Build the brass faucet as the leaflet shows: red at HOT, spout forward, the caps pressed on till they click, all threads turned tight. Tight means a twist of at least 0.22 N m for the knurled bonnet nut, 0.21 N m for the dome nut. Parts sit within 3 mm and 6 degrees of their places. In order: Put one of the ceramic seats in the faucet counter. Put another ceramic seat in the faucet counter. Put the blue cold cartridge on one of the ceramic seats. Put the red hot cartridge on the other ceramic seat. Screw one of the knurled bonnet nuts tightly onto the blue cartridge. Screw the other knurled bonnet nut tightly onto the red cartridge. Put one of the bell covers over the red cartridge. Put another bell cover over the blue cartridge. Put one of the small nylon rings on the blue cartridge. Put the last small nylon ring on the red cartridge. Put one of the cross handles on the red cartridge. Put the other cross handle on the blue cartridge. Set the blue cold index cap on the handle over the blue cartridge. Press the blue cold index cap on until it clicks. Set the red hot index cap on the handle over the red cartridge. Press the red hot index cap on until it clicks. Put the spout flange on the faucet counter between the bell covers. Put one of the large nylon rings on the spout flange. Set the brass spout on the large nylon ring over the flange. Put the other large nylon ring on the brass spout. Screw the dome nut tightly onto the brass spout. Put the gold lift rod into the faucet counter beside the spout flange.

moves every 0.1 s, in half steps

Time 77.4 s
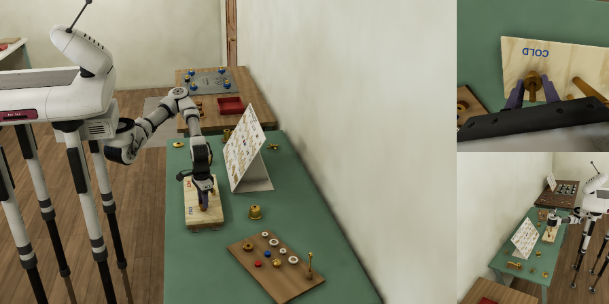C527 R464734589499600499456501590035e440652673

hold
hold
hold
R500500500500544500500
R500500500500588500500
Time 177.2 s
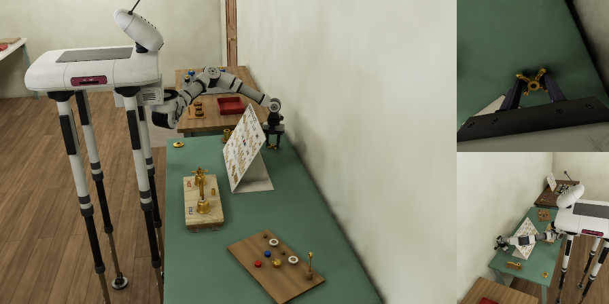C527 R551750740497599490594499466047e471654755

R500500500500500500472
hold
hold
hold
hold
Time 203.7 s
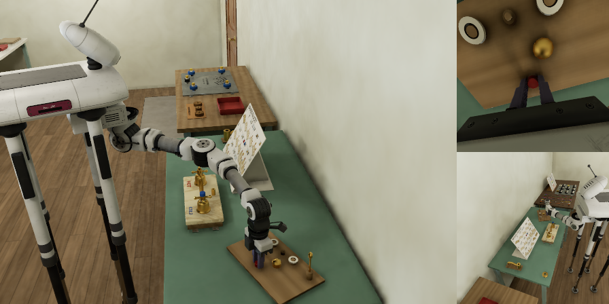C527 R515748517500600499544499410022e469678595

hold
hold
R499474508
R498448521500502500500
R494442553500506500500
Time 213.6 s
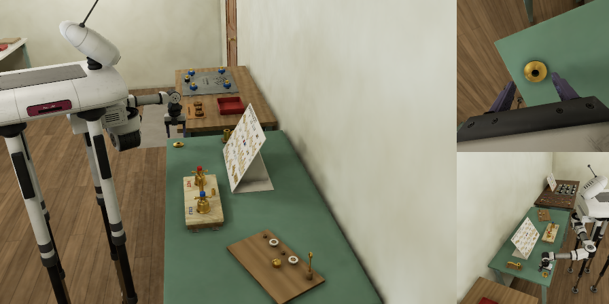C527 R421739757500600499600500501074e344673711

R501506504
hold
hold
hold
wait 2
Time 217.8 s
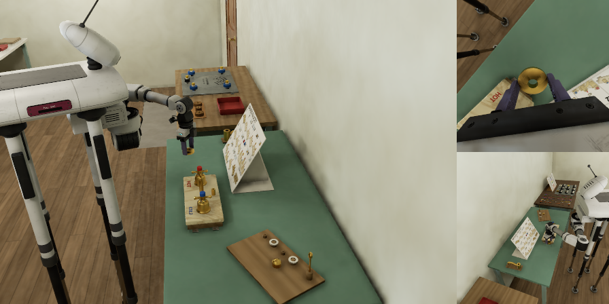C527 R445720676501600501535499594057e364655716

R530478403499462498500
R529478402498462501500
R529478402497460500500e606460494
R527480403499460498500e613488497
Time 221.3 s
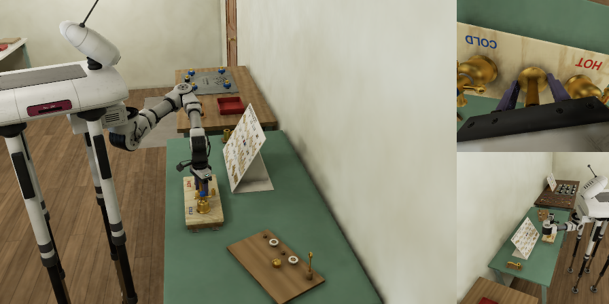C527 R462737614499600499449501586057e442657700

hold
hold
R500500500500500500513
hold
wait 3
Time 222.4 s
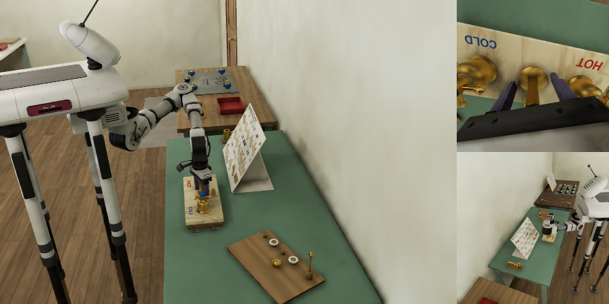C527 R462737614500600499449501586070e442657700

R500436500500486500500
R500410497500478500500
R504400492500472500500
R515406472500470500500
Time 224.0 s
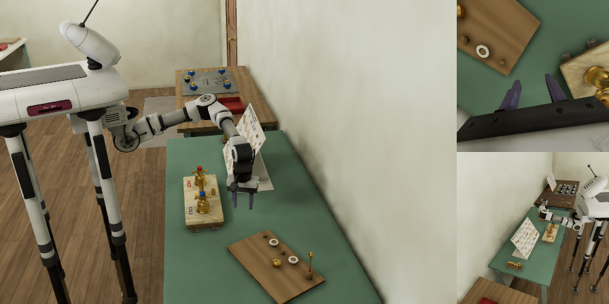C527 R506723564499600500401499515049e472653650

R583524427499470498500e520522403
R583526427499470498500
R581526428499468498500
R576524434500470497500
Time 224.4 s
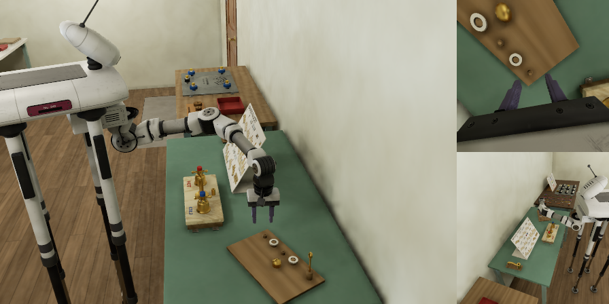C527 R523728549499600499400499492049e475659628

R563524444500476497500
R542528463499484498500
R525528483499490498500
R511518495
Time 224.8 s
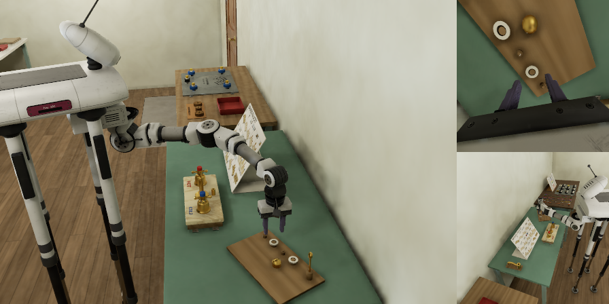C527 R531734542499600499402499481049e475666613

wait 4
R501500502
hold
hold
hold
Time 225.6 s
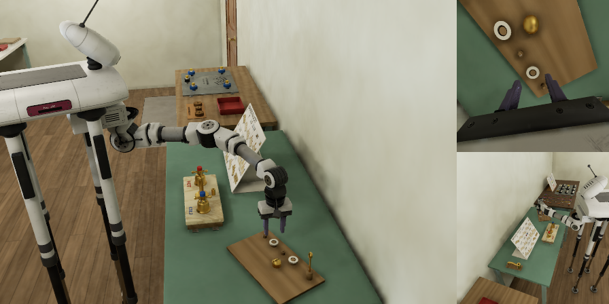C527 R531734542500600499402500481049e475666612

R500520500
R501540502
R501548502
R503540500
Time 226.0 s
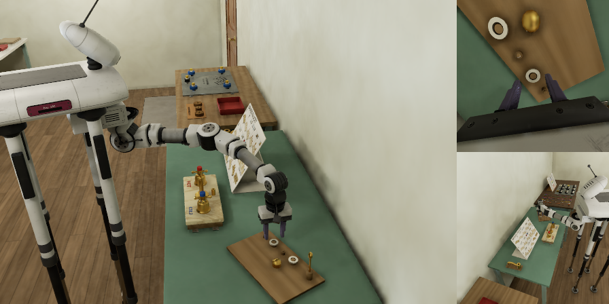C527 R531741542500600499402500481049e475670612

R500530500
R499520498
R499510498
R500504500
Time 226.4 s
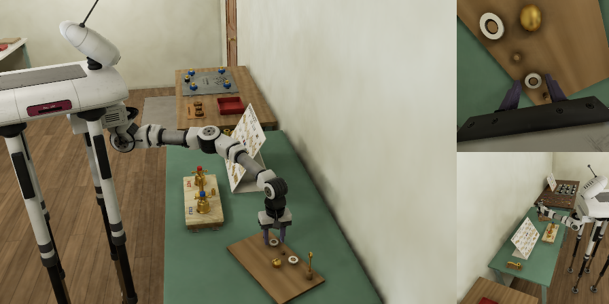C527 R531745542500600499402500481049e475672612

R500500500500500500472
hold
hold
hold
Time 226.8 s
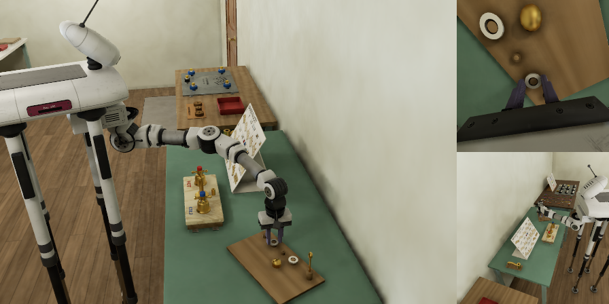C527 R531745542500600499402500481030e475672612

hold
hold
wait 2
R495474506500502500500
R486448515500506500500
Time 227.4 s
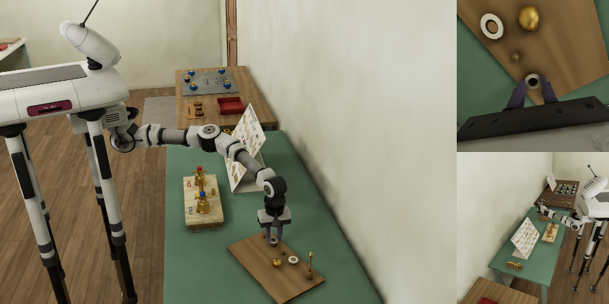C527 R530742543500600499402500482030e475671613

R465440537500510500500
R444450559500516500500
R434458573500518500500
R428464575501518502500
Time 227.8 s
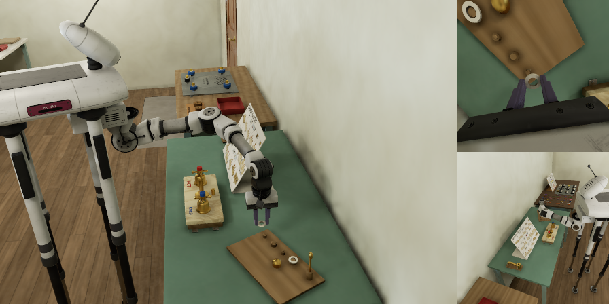C527 R518731555501600499400501494030e476660632

R425468575501516502500
R426470576501516502500
R428468575501518502500
R428468575501518502500
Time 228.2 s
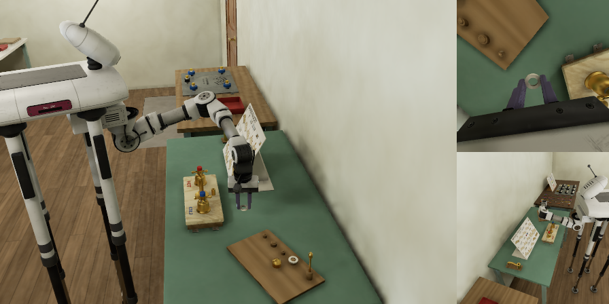C527 R503724571501600499400501506030e471651652

R426468576501518502500
R426468576501518502500
R428468575501518502500e453476582
R428468575501518502500e448482583
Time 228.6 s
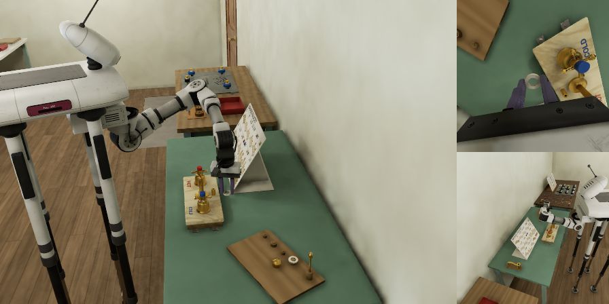C527 R487718587501600499402501519030e462644671

R426468576501518502500e448502586
R426468576501516502500e446518587
R428468575500516503500e438514583
R430472574500518503500e431504575
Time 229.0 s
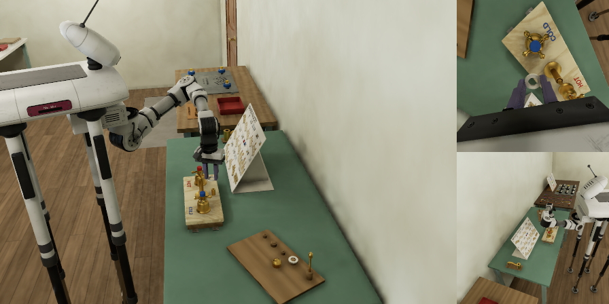C527 R472711604501600499405501531030e449645689

R435488568501516502500e433506569
R444506556501514502500
R466522536501510502500
R486526515500506500500
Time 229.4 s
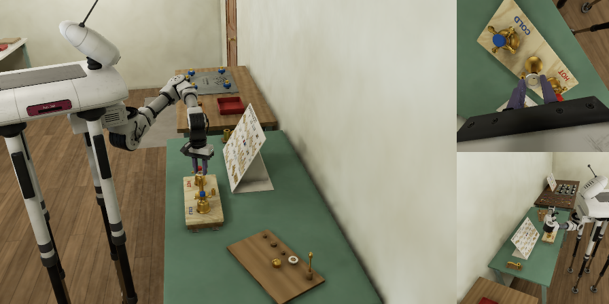C527 R462713614500600499408501540030e438647700

R498518504
hold
hold
hold
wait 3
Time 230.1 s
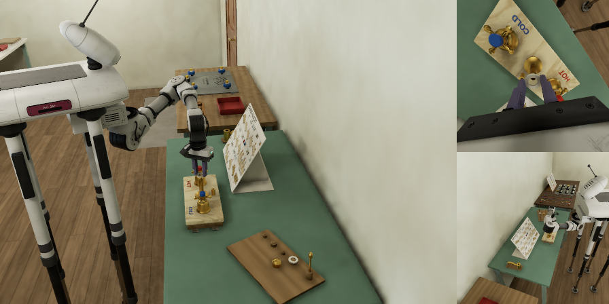C527 R462714614500600499409501541030e438648701

R499512498
R497524500500500503500
R497526500
R500524500
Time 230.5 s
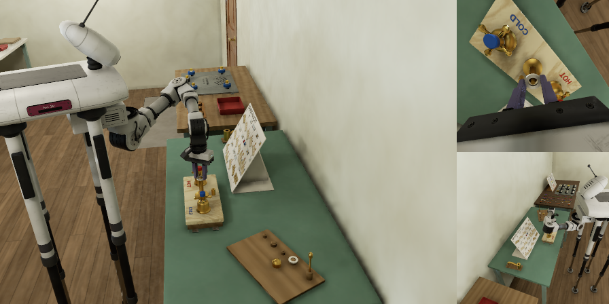C527 R461719614499600499409500541030e438650701

R500524500
R500528500
R500540500
R500550500
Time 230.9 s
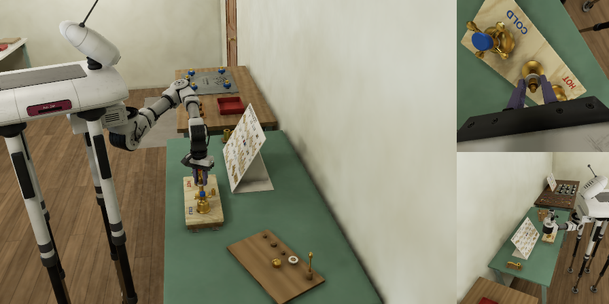C527 R461725614499600499409500541030e440652701

R500554500
R500550500
R500536500
R500522500
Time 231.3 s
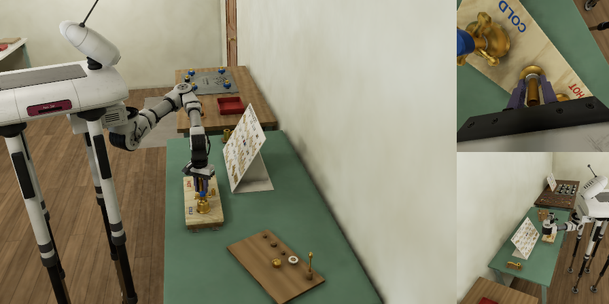C527 R461735614499600499409500541030e442657700

hold
R500502500
hold
hold
R500502500500500500515
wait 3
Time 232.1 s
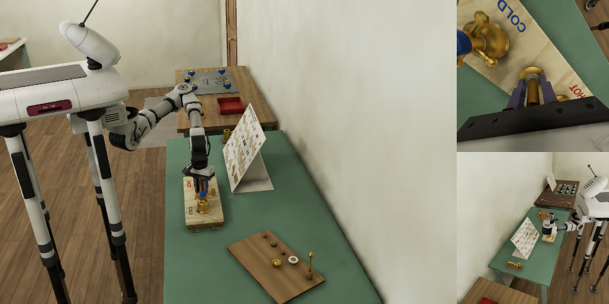C527 R461736614499600499409500541030e442657700

hold
hold
hold
hold
R503468505500492500490e489490505
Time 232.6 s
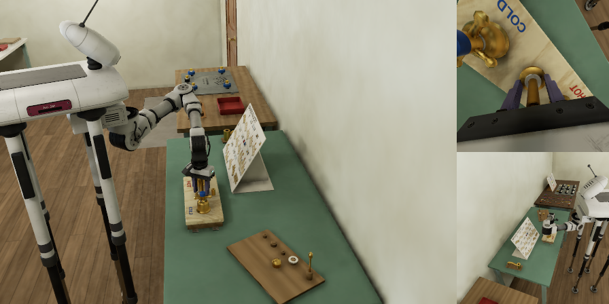C527 R461736614499600499409500541045e443657700

R504438512500484500500e475476513
R509420533500474500500
R516418557500466500500
R525430578500462500500
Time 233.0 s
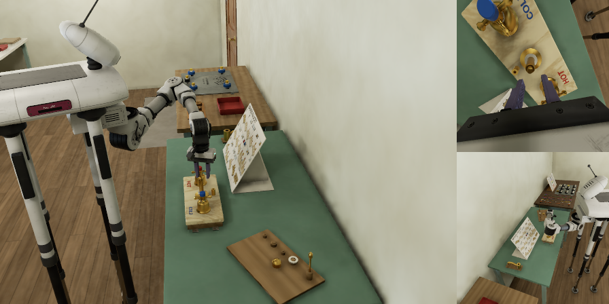C527 R464719623500600499402500520035e433651705

R528446593500462500500
R531458600500462500500
R531468603501462502500e424500531
R530474606501462502500
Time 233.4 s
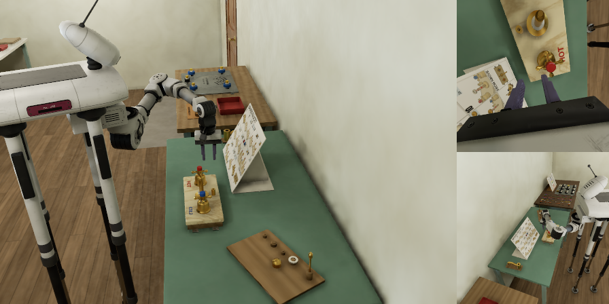C527 R470711641500600499400500495035e415648713

R529480607500462500500
R527482608500462500500
R527484608501462502500
R527488608503462500500
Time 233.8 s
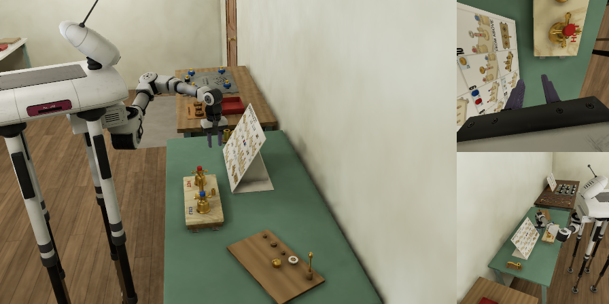C527 R476707664499600498406499467035e402648716

R527490608502464499500
R525490609502464499500e476504504
R523490609501462502500e485504503
R524492608501462502500e491502501
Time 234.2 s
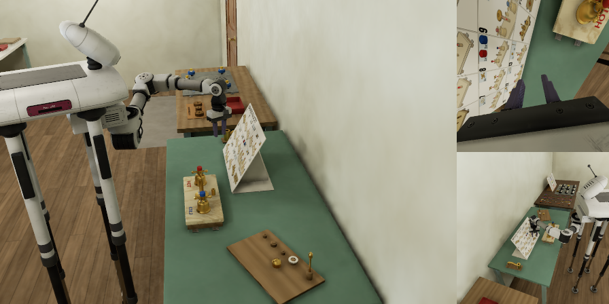C527 R483704691499600498420498440035e397648717

R524492608502462499500e496500501
R523492609502462499500e503502500
R523494609502462499500
R524496610503462500500
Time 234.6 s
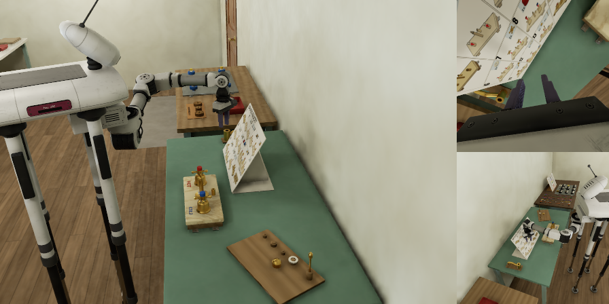C527 R488703714500600498441499420035e397649717

R524496610501462502500
R524496608500464500500
R524496608502464499500
R524496608502462499500
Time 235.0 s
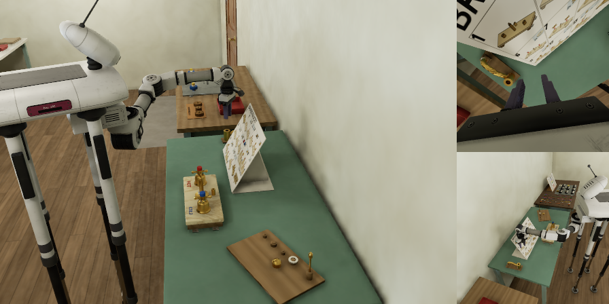C527 R493702738500600498465498406035e405650716

R524500608503462500500
R526510606503462500500
R525522602502464499500
R520540584500466500500
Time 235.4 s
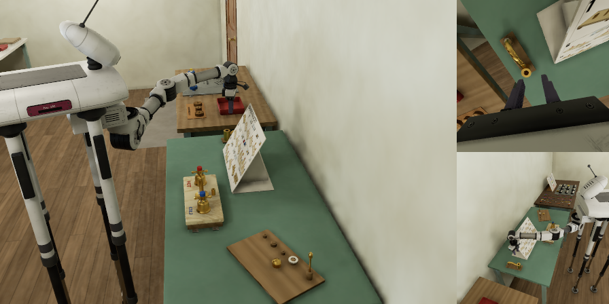C527 R497705761500600498492498400035e421655713

R517556566501470502500
R515568546503472500500
R510580525503472500500
R505576511503474500500
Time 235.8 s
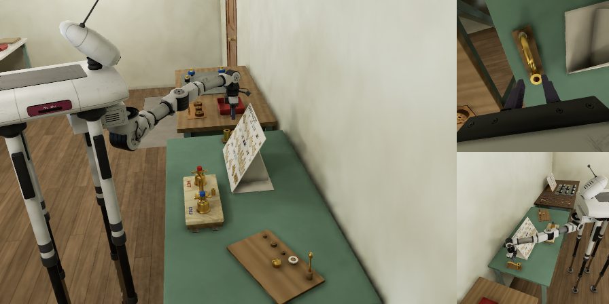C527 R499718769499600498512498401035e435665707

R502558503502482499500
R503534500502490499500
R502514499
hold
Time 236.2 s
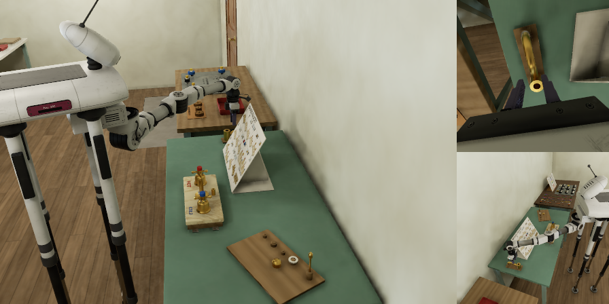C527 R500726769500600499521499402035e434669708

hold
hold
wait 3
R502522499
R502544499
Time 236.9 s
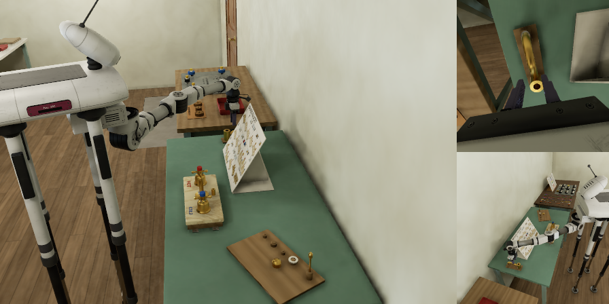C527 R500728769500600499521499402035e433669708

R503558500
R504560499502500499500
R503556498
R500546500502500499500
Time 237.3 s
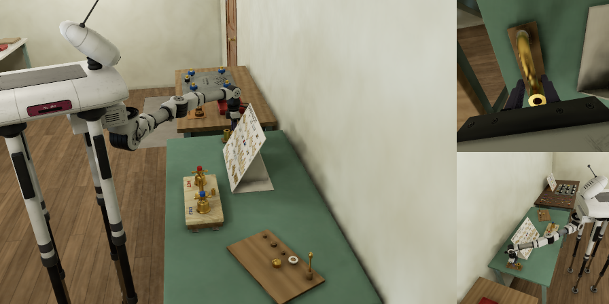C527 R500740769500600500521500402035e433675709

R500534500
R500522500
R500510500
hold
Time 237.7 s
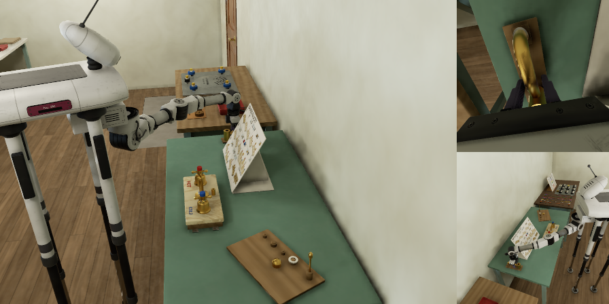C527 R500745769501600500520500402035e433678709

hold
R500500500500500500474
hold
hold
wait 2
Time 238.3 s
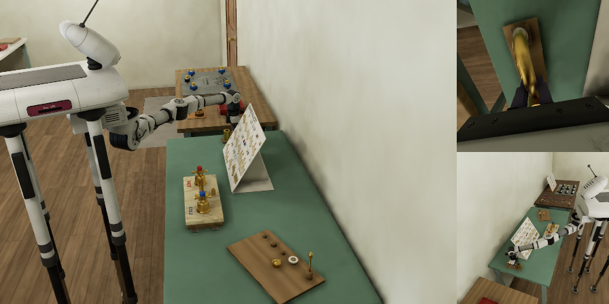C527 R500745769501600500520500402019e433678709

hold
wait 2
R500472500
R500440500500504500500
R500412500502514499500
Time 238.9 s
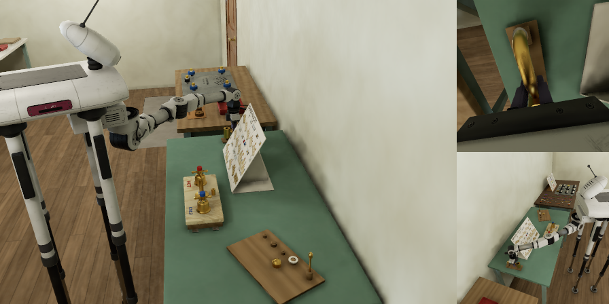C527 R500740769500600500519500402019e432675709

R499400498500526500500
R497396495500534500500
R493400490500536500500
R483404483500538500500
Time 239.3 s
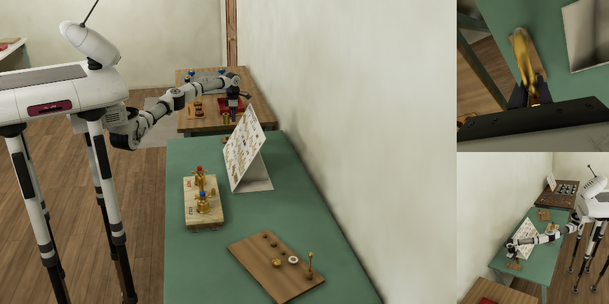C527 R500719768501600501497501400019e430664710

R477408474500538500500
R469412466500536500500
R462418460498536501500
R458422454497538500500
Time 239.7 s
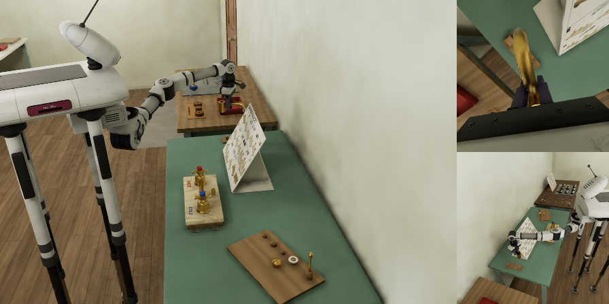C527 R493700761501600501469501405019e417652713

R454426449500538500500
R450432447500538500500
R448434444498536501500
R447438442497536500500
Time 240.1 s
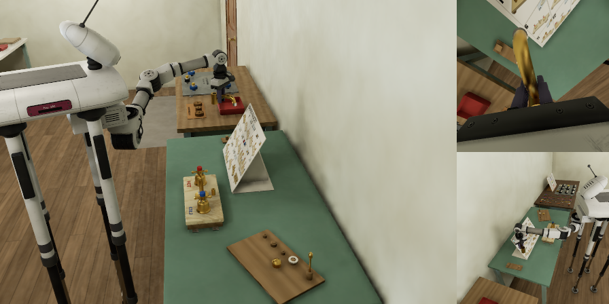C527 R483685750501600501444501417019e401643714

R446442440498538501500
R444448437498538501500e433478496
R444452434498536501500
R443458433499536498500
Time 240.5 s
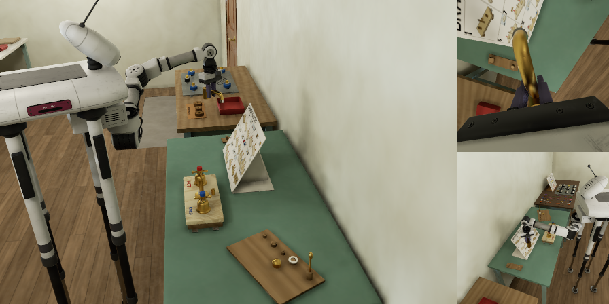C527 R471674737501600501423501436019e386637713

R441466429499538498500
R438482429498538501500
R439502430498538501500
R452538446498536501500
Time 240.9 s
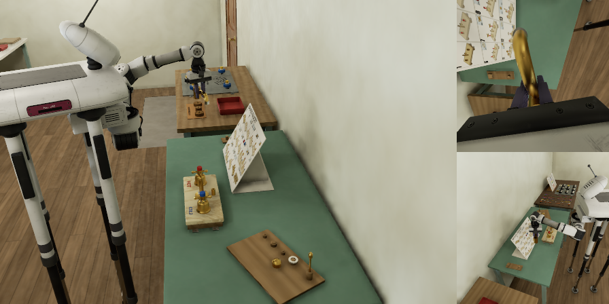C527 R458670721501600502408501460019e371636711

R466570463498536501500
R483590480498538501500e475562520
R495596493497538500500
R500598500497536500500
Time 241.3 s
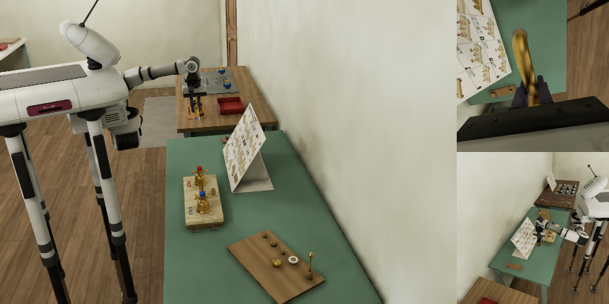C527 R453688716501600501401501487019e365647714

R500596500500536500500
R500586500500534500500
R500574500500528500500
R500556500500520500500
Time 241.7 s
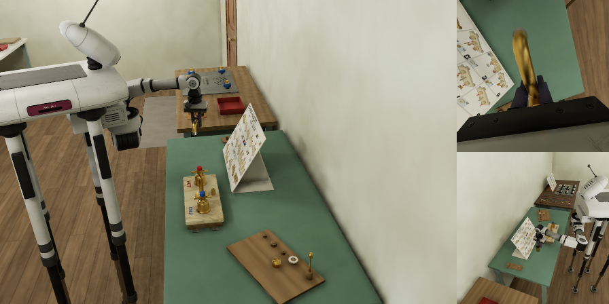C527 R453707716501600500401501512019e363658717

R500536500500512500500
R500516500
hold
hold
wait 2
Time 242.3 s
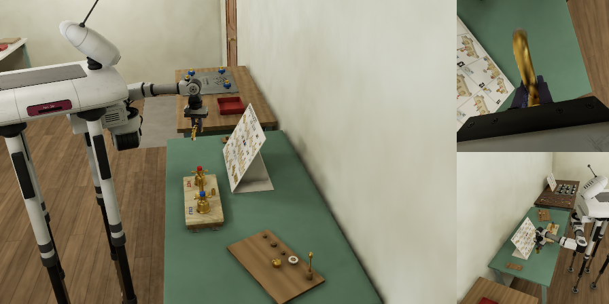C527 R454712716501600500401501517019e363661718

hold
B499496496
B497490489
B495482480
B493475473
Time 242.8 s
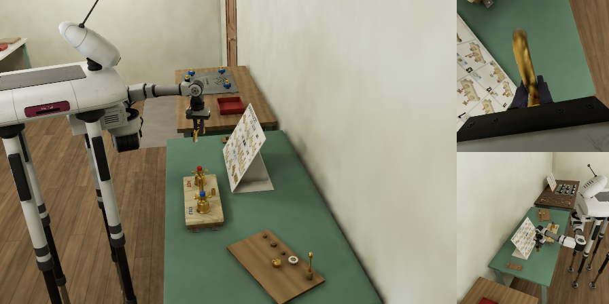C527 R457712709501600500402501520019e367661713

B491469467
B490465462
B489463459
B488461458
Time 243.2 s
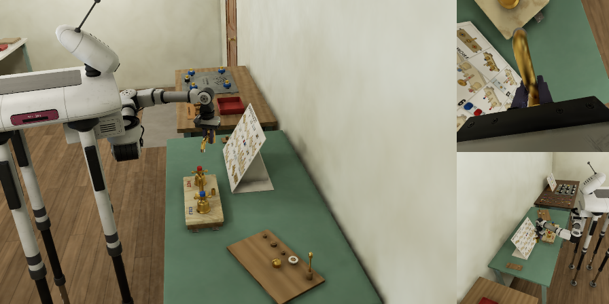C527 R471712679501600500405501531019e381661693

B488461458
B489463459
B490466462
B492471468
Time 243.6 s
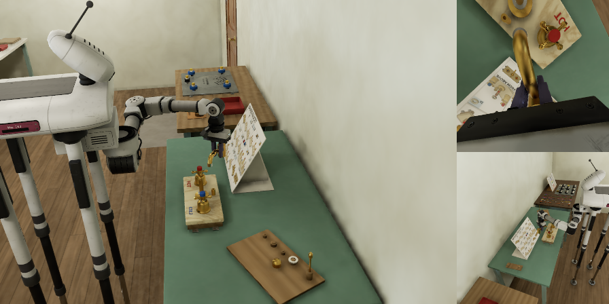C527 R481712645501600500409500542019e394661670

B493476474
B495483481
B497490489
hold
